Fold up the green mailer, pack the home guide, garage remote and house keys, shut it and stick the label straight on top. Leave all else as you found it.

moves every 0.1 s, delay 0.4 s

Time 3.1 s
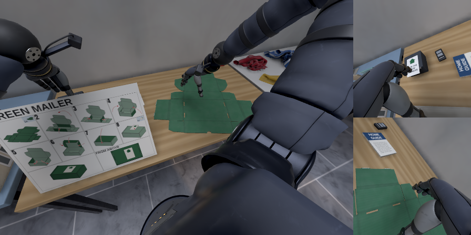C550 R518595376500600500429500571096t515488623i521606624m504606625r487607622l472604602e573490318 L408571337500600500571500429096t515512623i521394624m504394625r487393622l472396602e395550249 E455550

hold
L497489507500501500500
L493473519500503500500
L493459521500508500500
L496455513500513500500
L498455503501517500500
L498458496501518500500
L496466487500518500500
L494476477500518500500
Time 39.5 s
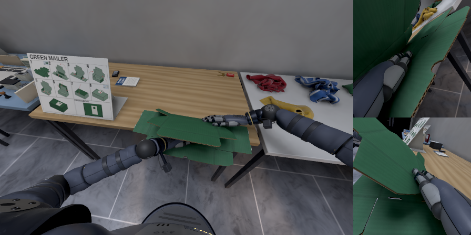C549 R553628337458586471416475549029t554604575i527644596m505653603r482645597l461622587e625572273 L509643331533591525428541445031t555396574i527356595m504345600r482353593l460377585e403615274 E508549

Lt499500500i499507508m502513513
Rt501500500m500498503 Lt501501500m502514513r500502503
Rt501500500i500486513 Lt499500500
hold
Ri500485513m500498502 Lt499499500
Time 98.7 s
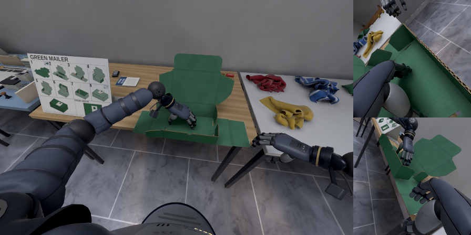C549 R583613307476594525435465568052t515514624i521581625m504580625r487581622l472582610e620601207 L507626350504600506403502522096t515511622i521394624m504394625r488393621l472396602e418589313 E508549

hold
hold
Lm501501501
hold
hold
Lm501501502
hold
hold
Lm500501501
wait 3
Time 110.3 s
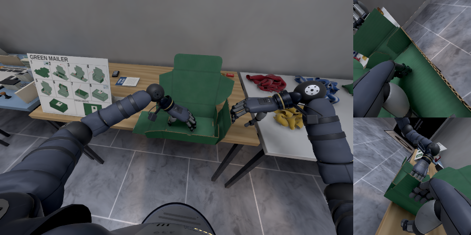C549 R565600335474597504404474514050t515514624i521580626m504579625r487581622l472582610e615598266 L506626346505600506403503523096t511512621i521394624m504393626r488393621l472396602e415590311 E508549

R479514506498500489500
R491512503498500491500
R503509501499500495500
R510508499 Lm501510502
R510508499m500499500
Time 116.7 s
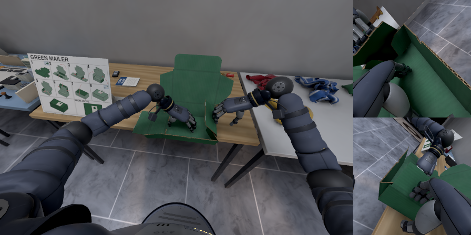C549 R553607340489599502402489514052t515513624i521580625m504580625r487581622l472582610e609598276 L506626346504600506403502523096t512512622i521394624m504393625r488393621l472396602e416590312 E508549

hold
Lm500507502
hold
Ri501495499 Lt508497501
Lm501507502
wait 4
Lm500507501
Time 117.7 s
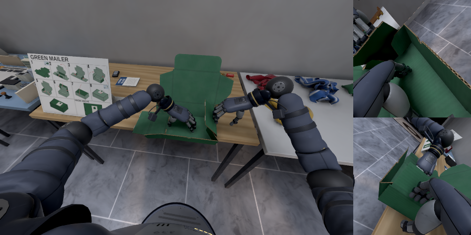C549 R553607340489599502402489514052t515513624i521580625m504580625r487581622l472582610e609598276 L506626346504600506403503523096t513512622i521394624m504393625r488393621l472396602e416590311 E508549

Rm500502500
R502508501 Lm500508501
R499499501i500494500
R495489501499500497500
R491481502i500498500 Lt507496501
R488478503500500497500i500504500m500503501 Lm500507502
R484481504499500496500
R481485505499500496500i500504500
R480497505499500495500 Lm500508503
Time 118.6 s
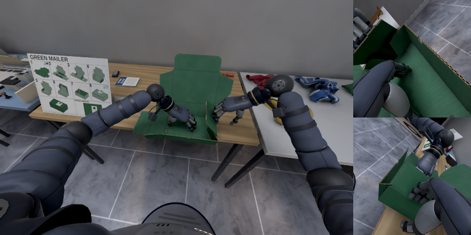C549 R552604339491600501402491515049t515513624i521575625m504580625r487581622l472582610e608597277 L506626346504600506403503523096t513513622i521394624m504394625r488393621l472396602e415590311 E508549

R482510505499500493500m500501500
R487520504498500494500
R492523503499500495500m500501500 Lm499508502
R497518503499500497500
hold
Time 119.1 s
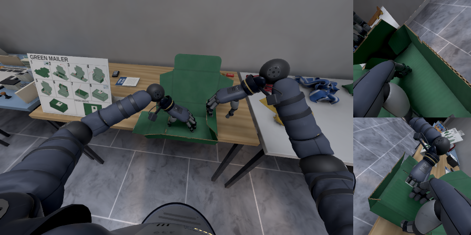C549 R544596341498600501401498515052t515513624i521580625m504581626r487581622l472582610e604592285 L506626346504600506403502523096t513512622i521394624m504393625r488393621l472396602e415590311 E508549

Ri499500501
Rm500501500
Ri499501501m499500500 Lm500509502
Rm500499500
Rm500499500
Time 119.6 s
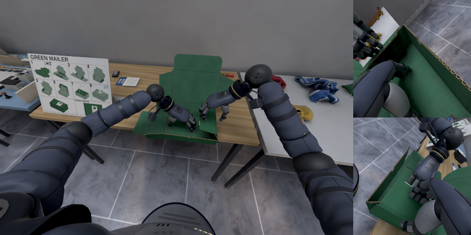C549 R540602341504600500401504515052t515513624i521580625m504581625r487581622l472582610e601593287 L506626346504600506403503523096t513512622i521394624m504393626r488393621l472396602e415590311 E508549

Lm500509501
hold
hold
Ri500502500 Lt507496501
hold
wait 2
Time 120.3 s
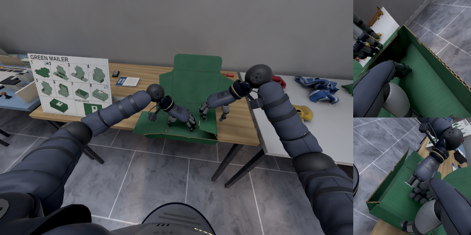C549 R540602341504600499401504514052t515513624i521580626m504580625r487581622l472582610e601593287 L506626346504600506403503523096t513512622i521394624m504393625r488393621l472396602e415590311 E508549

R501506502 Lm500509502
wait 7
Lm501510503
hold
Ri500502500
hold
Ri500503500 Lm500510502
hold
hold
hold
hold
hold
Ri499503501
Lm500510501
hold
Ri500503501
hold
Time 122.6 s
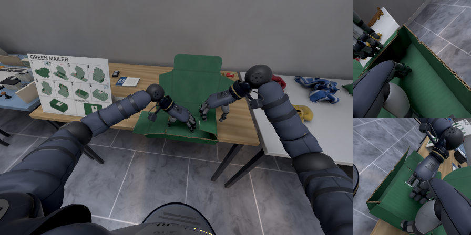C549 R540602341504600500401504515052t515513624i521580625m504580625r487581622l472582610e601593287 L506626346505600506403503523096t513512622i521394624m504393626r488393621l472396602e415590311 E508549

hold
Ri500503500
Lm500510502
hold
R500506503500503500500
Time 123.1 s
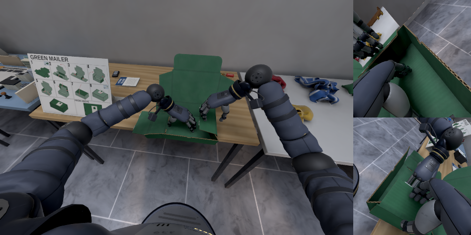C549 R540602341504600499401504514052t515513624i521580626m504580625r487581622l472582610e601593287 L506626346504600506403503523096t513512622i521394624m504394625r488393621l472396602e415590311 E508549

R499506504501510502500
R499507504502515503500
R499507504502516504500
R498506505502517504500i499506500
R498506505502517504500i499507500
R498506505502517504500i499508500
R498506505502517504500i499509500
R497506505502517504500 Lm501510503
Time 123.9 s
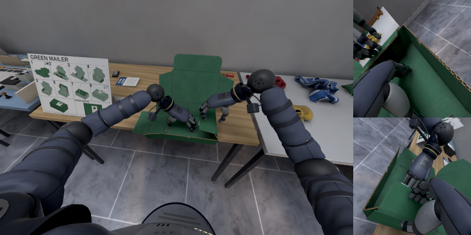C549 R539603342499600502405498531050t515513624i521577625m504580625r487581622l472582610e603596283 L506626346504600506403503523096t513512622i521394624m504394625r488393621l472396602e415590312 E508549

R497506504501516504500i500508500
R498508504502515504500
R500511504503513504500
R502511503503509503500i500505501 Lm500510502
R504511502i500503501
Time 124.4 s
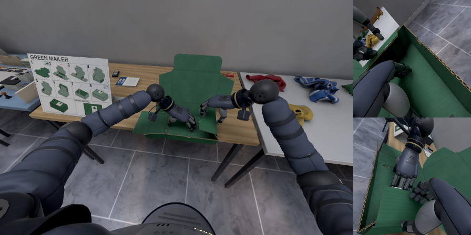C549 R538603343491599507419489558052t515513624i520580625m504580625r487581622l472582610e604601277 L506626346504600506403503523096t513512622i521394624m504394625r488393621l472396602e415590311 E508549

R505511503t501502500
R506511503t501506500i500495500m500498500
R506511502t501511499i500491499m500497499
R506511502t500517498i500487499m500495499 Lm501510501
R505510503t499512498
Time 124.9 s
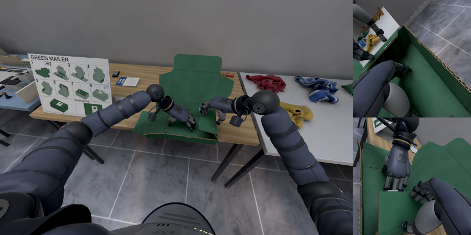C548 R538604344487598514432481571054t514514624i521586626m504580625r487581622l472582610e605605272 L506626347505600506403503523096t513512622i521394624m504394626r488393621l472396602e415590312 E508549

Rt498504500m500499500
R501509503t499496501i500496500m500502501
Rt499493501i500498500
Rt499491501i499500500m500502500
R501509502499500500500t499490502i500501500m500502500
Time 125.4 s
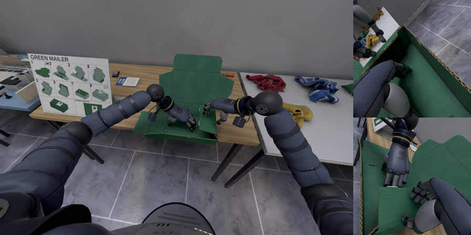C548 R540605343487598514432481571036t517527623i521579625m504576624r487581622l472582610e606605270 L506626346504600506403503523096t513512622i521394624m504394625r488393621l472396602e415590312 E508549

Rt499490502
Rt499489502
hold
hold
Rt499488502i500502500
hold
Lm500510502
Ri500502501m500501500
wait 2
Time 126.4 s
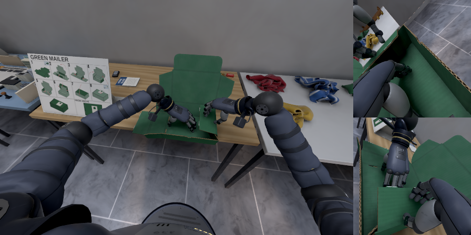C549 R540605343486598514432480571036t516527622i521577625m504579625r487581622l472582610e606605270 L506626346504600506403503523096t513512622i521394624m504393625r488393621l472396602e416590311 E508549

hold
hold
hold
hold
Rt499497501i500501500m500495500r500491500l500491500
Lm501510503
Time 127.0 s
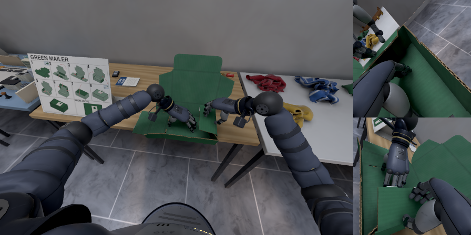C549 R540605343486598514432480571040t516524623i521578625m504580625r487581622l472582610e606605270 L506626346504600506403503523096t513512622i521394624m504394625r488393621l472396602e416590312 E508549

hold
hold
hold
hold
Lm501510502
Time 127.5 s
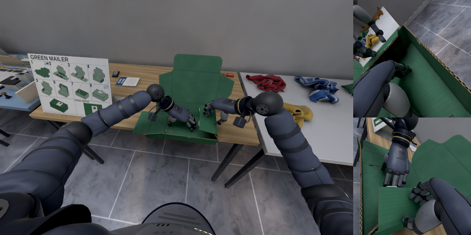C549 R540605343487598514432481571039t516523623i521578625m504576625r487573622l472574610e606605270 L506626346504600506403503523096t513512622i521394624m504394625r488393621l472396602e416590312 E508549

hold
Lm501510501
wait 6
Lm500510502
hold
hold
Lt508496501
hold
hold
R501500503
R501492502499499500500
R500489499499493499500t500493501i500501500m500505500r500509500l500509500
R500491494498486497500t500494500i500502500 Lt507496501
R501493493498483497500i500502500
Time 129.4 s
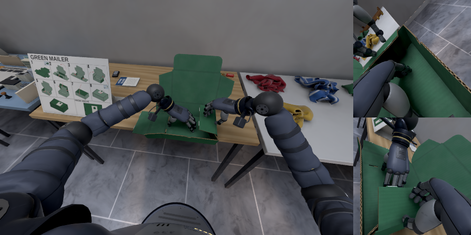C549 R540605343487598514432481571039t516523623i521579625m504575625r487572622l472573610e606605270 L506626346504600506403503523096t513512622i521394624m504394625r488393621l472396602e415590312 E508549

R503494495498483497500t500497500i500502500
R506494498498483497500
R509495501498483497500
R510496503498483497500
R510497504498482497500
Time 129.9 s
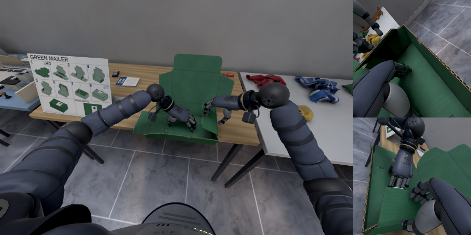C549 R540600340488599510421484559050t515515624i521580625m504580625r487580622l472582610e608601273 L506626346504600506403503523096t513512622i521394624m504394625r488393621l472396602e415590311 E508549

R509497504498483496500
R507497504498484495500i501500500
R499501505498489495500
R492507505499494495500
R488512504499497496500
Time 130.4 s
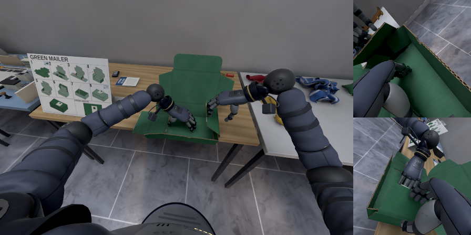C549 R545597339491600504406491531052t515513624i521581625m504580625r487581622l472582610e608595279 L506626346504600506403503523096t513512622i521394624m504394625r488393621l472396602e415590311 E508549

R489514504
R493511503
Ri499501501
hold
Lt506496501
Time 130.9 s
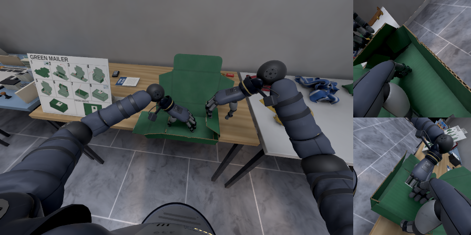C549 R544598340499600500401499514052t515513624i522580625m504580625r487581622l472582610e605591285 L506626346504600506403503523096t513512622i521394624m504394625r488393621l472396602e415590311 E508549

hold
hold
Ri500500499
hold
hold
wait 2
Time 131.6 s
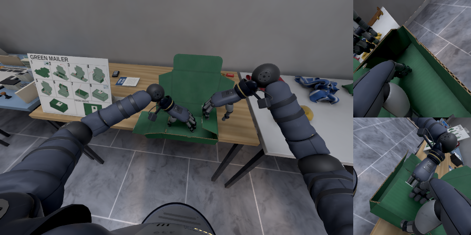C549 R542600341499600500401499514052t515513624i521581626m504580625r487581622l472582610e604592285 L506626346504600506403503523096t513512622i521394624m504394625r488393621l472396602e415590311 E508549

hold
Lm499511502
hold
Ri500499500
hold
Ri500499501
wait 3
Ri500501500
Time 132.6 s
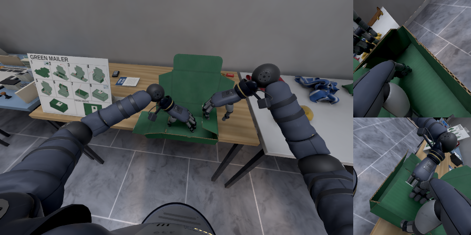C549 R542600341499600500401499514052t515513624i521580625m504580625r487581622l472582610e604592285 L506626346504600506403503523096t513512622i521394624m504394625r488393621l472396602e415590311 E508549

hold
hold
Lm500510503
Ri500501499
hold
hold
Lm500510502
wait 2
Lm500510501
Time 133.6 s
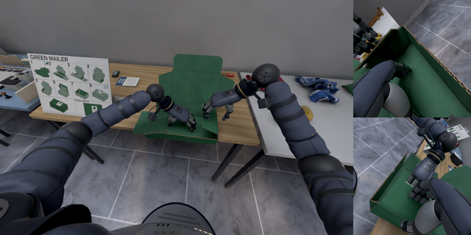C549 R543600341499600500401499514052t515513624i521580625m504580625r487581622l472582610e604592285 L506626346505600506403503523096t513512622i521394624m504394626r488393621l472396602e415590311 E508549

Ri500501501
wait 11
L495497500
L492478501498498501500
R500501502i499501499 L491460504498492499500t501500501m500505501
L490452505497486497500t497503501m500494499
L491453505496483497500m500491499
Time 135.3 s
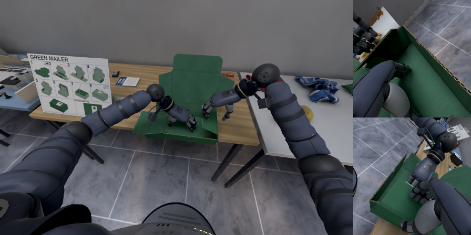C549 R542600341499600500401499514052t515513624i521580626m504580625r487581622l472582610e604592285 L506626346504600505403503523096t514512622i521394624m504394625r488393621l472396602e415590311 E508549

L493455507497482497500
L498459509498482496500t499500500m500496499e491482503
Ri500502501 L503463511500483495500
Ri501502501 L506466512501483495500
L508467514502483495500
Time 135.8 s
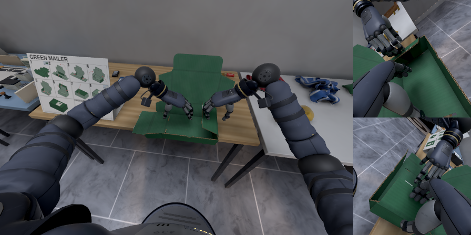C549 R543600341499600500401499514052t515513624i520580625m504580625r487581622l472582610e604592284 L501605347506600501400506502096t516512623i521394624m504396626r488393621l472396602e411583312 E508549

L509467514503483495500
L509467513503483495500
L508467513502483495500
L508467513502483495500
Ri500501500 L509467514502483495500
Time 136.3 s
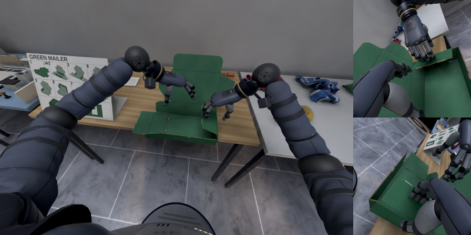C549 R543600341499600500401499514052t515513624i521580625m504580625r487581622l472582610e604592284 L504585354514599506405515471096t515512623i521394624m504394625r488393621l472396602e409575314 E508549

L509467514502483495500
L511468517503484495500
L512470523503485496500
L515479534501489497500
Ri501500500 L517489543501494499500
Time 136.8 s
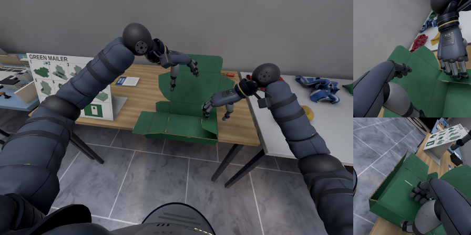C549 R543600341499600500401499514052t515513624i521581625m504580625r487581622l472582610e604592284 L509567361520597515421525444096t515512623i521394624m504394625r488393621l472396602e413568318 E508549

L517499547
L516507545
L511525530e513505502
L505538512e500518498
Ri499500500 L499529494e491519496
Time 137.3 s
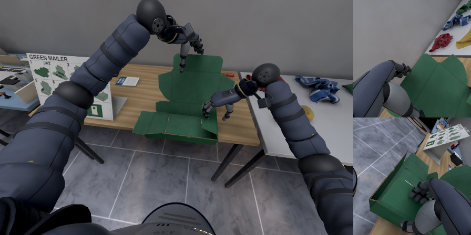C549 R543600340499600500401499514052t515513624i521581625m504580625r487581622l472582610e604592284 L516556379521595522435530430096t515512623i521394624m504394625r488393621l472396602e426560324 E508549

L497510482e487510496
L496497476
L496495475
L496495477
L497496477499500500500
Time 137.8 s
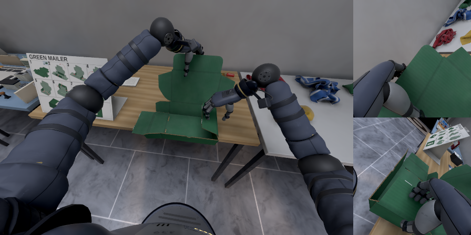C549 R543600340499600500401499514052t515513624i521580625m504580625r487581622l472582610e604592284 L520567387521595522435531431096t515512623i521394624m504394625r488393621l472396602e431564324 E508549

L496496476
L496497476
Ri500502500 L496498476
Ri500503501 L497498477i500501500
L498499486
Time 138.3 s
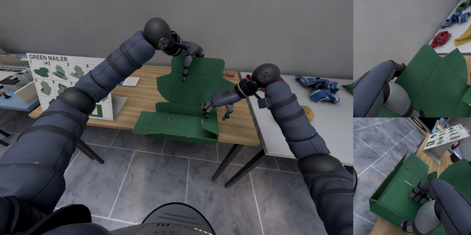C549 R543600340499600500401499514051t515513624i521579625m504580625r487581622l472582610e604592284 L518564374521595522435531430096t515512623i521394624m504394625r488393621l472396602e425564323 E508549

hold
Ri500503500 L500500500
Li500501500
hold
Li500499500
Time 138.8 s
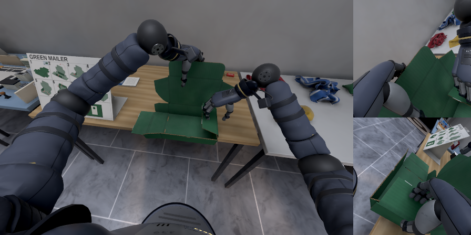C549 R543600341499600500401499514051t515513624i521580626m504580625r487581622l472582610e604592284 L516563364521595522435531430096t515512623i521395624m504394625r488393621l472396602e421565322 E508549

Li500499500
Li500501501
Ri501502499 Li500500501
hold
R500503500i500501499
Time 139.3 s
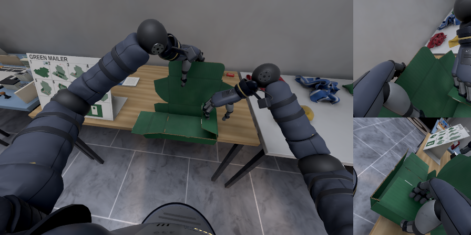C549 R543600340499600500401499514052t515513624i521581626m504580625r487581622l472582610e604592284 L516563364521595522435530430096t515512623i521394624m504394625r488393621l472396602e421565322 E508549

R500506499i500501500
R501509499
R501510499i500500501
R501510499i500499501
R501510499i500498500
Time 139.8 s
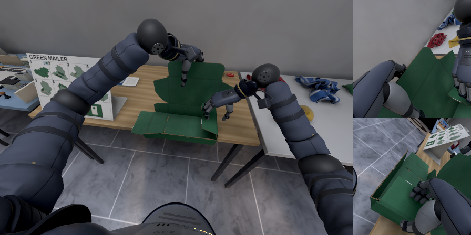C549 R543601340499600500401499514052t515513624i521582625m504580625r487581622l472582610e604592284 L516563364521595522435531430096t515512623i521395624m504394625r488393621l472396602e422565322 E508549

R501511499i500496500 Li500498499
R502512499
R502510499i500495500
hold
Ri500497500 Li500496499
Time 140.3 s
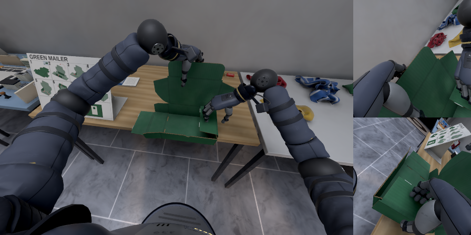C549 R543604340499600500401499514053t515513624i521583625m504580625r487581622l472582610e605594282 L516563364521595522435530430096t515512623i521395625m504394625r488393621l472396602e422565322 E508549

Rm500500501 Li500495498
Ri501497500 Li500497499
hold
Rm501500501 Li500501501
Li500502501
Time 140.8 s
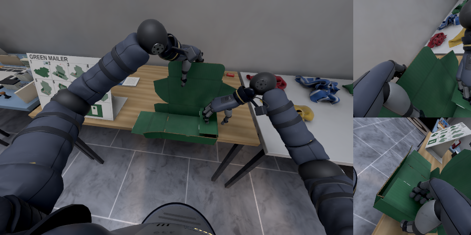C549 R543607340499600500401499514052t515513624i521581625m504580625r487581622l472582610e605595281 L516563364521595522435530430096t515512623i521395624m504394625r488393621l472396602e422565322 E508549

Ri500498500m501499501
R501505500499500500500i499498500
R502508502500500503500
R503510502500500504500i499499500
R503512502500500503500i499500500
R502513502i499501500m499500501
R502515502499501501500
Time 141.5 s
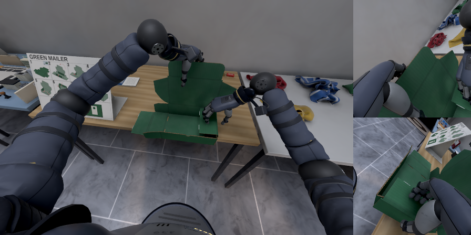C549 R543607340498600501401498514051t515513624i522579625m504581625r487581622l472582610e605595281 L516563364521595522435531430096t515512623i521394624m504394625r488393621l472396602e422565322 E508549

R502515501i499502501
Ri500502501
Ri500502501
R501512502m498502503
hold
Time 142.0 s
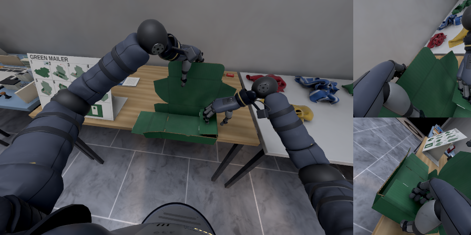C549 R543609341490599502401490514050t515513624i521578625m505579624r487581622l472582610e605598279 L516563364521595522435531431096t515512623i521394624m504394625r488393621l472396602e422565322 E508549

Ri501501500m498503503
Li501500500
Ri501501499 L501495503
Ri500500499m498504504 L501484505
Rm498505504 L501476506
Ri500499500 L501475505i499500500
